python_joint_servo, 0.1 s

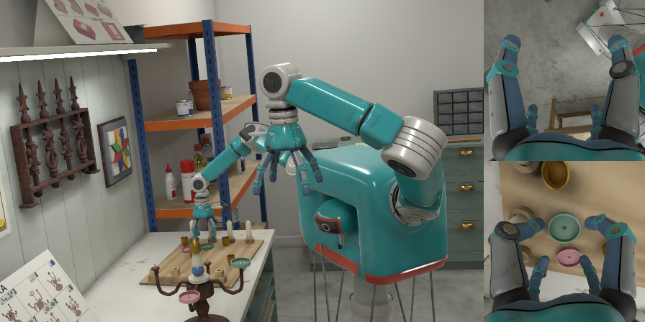R joints 44 106 -88 78 123 -52 -52, 260 -725 66, 0 0 -100, 93 37 0, 69, tips 0 -41 123, 42 0 123, 0 41 123, -41 0 123. L joints 119 72 -72 92 -55 115 -34, 384 274 490, 0 0 -100, 0 -100 0, 126, tips 0 73 123, 73 0 123, 0 -73 123, -73 0 123. Torso joints 451. Base. Camera 891 1271 774, -37 -91 -20, -91 39 -9
right.servo_j([0.759, 1.858, -1.532, 1.356, 2.143, -0.911, -0.906])
right.gripper.move(0.069)
right.move_thumb(0.000, -0.041, 0.123)
right.move_index(0.042, 0.000, 0.123)
right.move_middle(0.000, 0.041, 0.123)
right.move_ring(-0.041, 0.000, 0.123)
left.servo_j([2.080, 1.251, -1.250, 1.610, -0.963, 2.012, -0.601])
left.gripper.move(0.126)
left.move_thumb(0.000, 0.073, 0.123)
left.move_index(0.073, 0.000, 0.123)
left.move_middle(0.000, -0.073, 0.123)
left.move_ring(-0.073, 0.000, 0.123)
torso.move(0.451)
base.move(0.000, 0.000, 0.000)

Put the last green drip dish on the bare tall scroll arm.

right.servo_j([0.735, 1.825, -1.541, 1.340, 2.153, -0.876, -0.913])
right.gripper.move(0.068)
right.move_thumb(0.000, -0.039, 0.123)
right.move_index(0.040, 0.000, 0.123)
right.move_middle(0.000, 0.039, 0.124)
right.move_ring(-0.039, 0.000, 0.123)
left.servo_j([2.080, 1.250, -1.250, 1.609, -0.963, 2.013, -0.601])
